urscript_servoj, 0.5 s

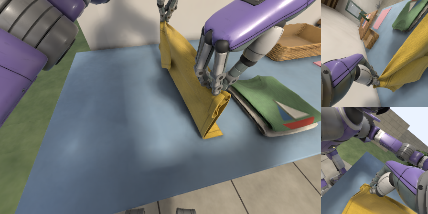R joints 126 53 -56 122 126 -85 -25, 364 -98 183, 0 0 -100, -21 98 0, 0, tips 14 35 125, 21 50 125, 2 51 126, -13 48 122. L joints 131 4 -55 41 77 -75 -52, 729 -17 182, 37 8 -93, -22 98 0, 0, tips 16 -38 126, 21 -53 126, 5 -50 127, -12 -47 122. Torso joints 252. Base. Head 0 52. Camera 206 0 326, 62 0 -79, 0 -100 0
servoj([2.2067, 0.9251, -0.9802, 2.1239, 2.1982, -1.4875, -0.4422]) # right
rq_move(255) # right
set_thumb([0.014, 0.035, 0.125]) # right
set_index([0.021, 0.050, 0.125]) # right
set_middle([0.002, 0.051, 0.126]) # right
set_ring([-0.013, 0.048, 0.122]) # right
servoj([2.2817, 0.0695, -0.9613, 0.7089, 1.3476, -1.3037, -0.9010]) # left
rq_move(255) # left
set_thumb([0.016, -0.038, 0.126]) # left
set_index([0.021, -0.053, 0.126]) # left
set_middle([0.005, -0.050, 0.127]) # left
set_ring([-0.012, -0.047, 0.122]) # left
set_torso([0.252])
set_base([0.000, 0.000, 0.0000])
set_head([-0.0010, 0.9071])

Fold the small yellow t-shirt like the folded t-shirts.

servoj([2.1843, 0.9231, -0.9939, 2.1519, 2.1620, -1.4708, -0.4419]) # right
set_thumb([0.019, 0.074, 0.106]) # right
set_index([0.018, 0.029, 0.115]) # right
set_middle([0.005, 0.040, 0.119]) # right
set_ring([-0.012, 0.047, 0.122]) # right
servoj([2.2437, 0.0974, -0.9521, 0.7537, 1.3498, -1.2919, -0.8914]) # left
set_thumb([0.020, -0.081, 0.106]) # left
set_index([0.019, -0.028, 0.114]) # left
set_middle([0.006, -0.037, 0.119]) # left
set_base([0.000, 0.000, 0.0001])
